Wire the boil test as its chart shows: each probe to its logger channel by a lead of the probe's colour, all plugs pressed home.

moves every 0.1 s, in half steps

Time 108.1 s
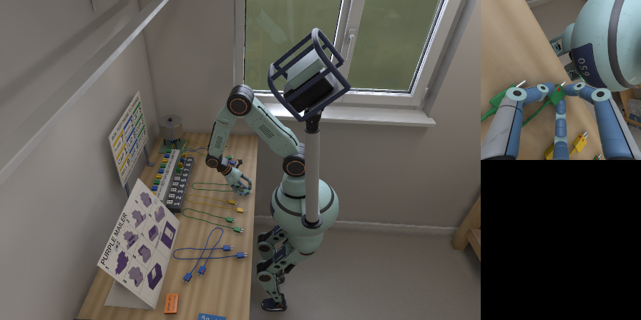C539 R512798562563578496534468411021t500480646i513507644m482511646e503669557

R495470502502504501500
R486456504505512504500
R465448509513528513500
R444446516521546520500
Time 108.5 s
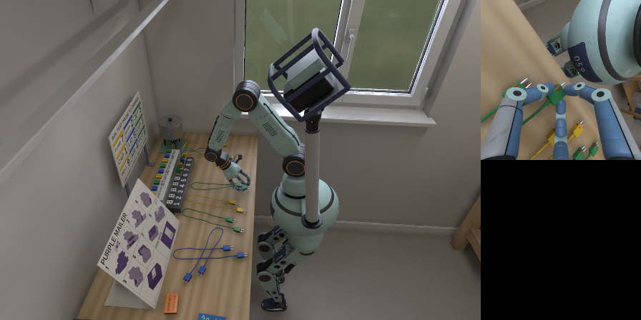C539 R508790563558581493526474407021t500480646i513507644m482510646e511663557

R422446524528562524500
R408450527529572525500t500505498i499500500m506494497
R401450529528578524500t500506497i498499499m508493496
R399450529523580525500t500507496i496498498m509492495
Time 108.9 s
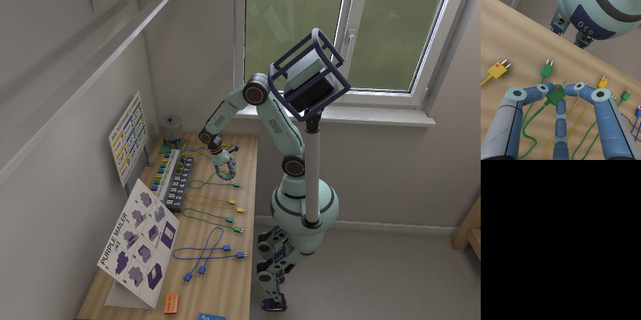C539 R488778568536592486477494403021t500480646i512507644m482511646e521656558

R399450529517580523500t500509496i495497497m510491494
R397448530514582522500t500510496i495497497m511489493
R397450530510580520500t500511496i495497497m512488493
R395450529507578517500t500510495
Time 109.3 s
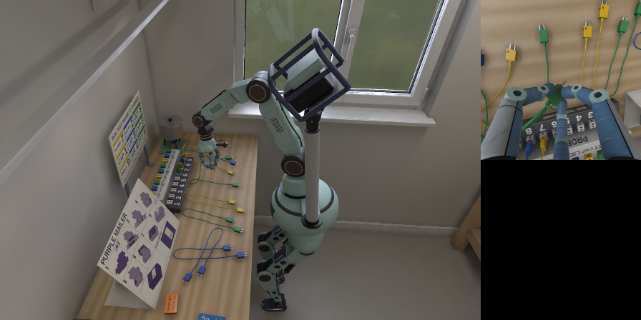C539 R466767574511598482427496432015t500481645i507504640m484512646e524655559

R394454525508566513500m511487493
R394460518514548509500
R397474505530518500500
R396484494548492489500
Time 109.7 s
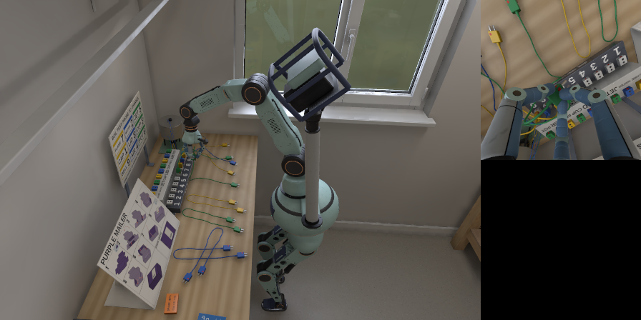C539 R443758578500600492408497461013t500481645i505503639m485512646e517659559

R395492485562478485500m509486493
R396496483570478486500
R400498482577482493500
R403504479578486500500
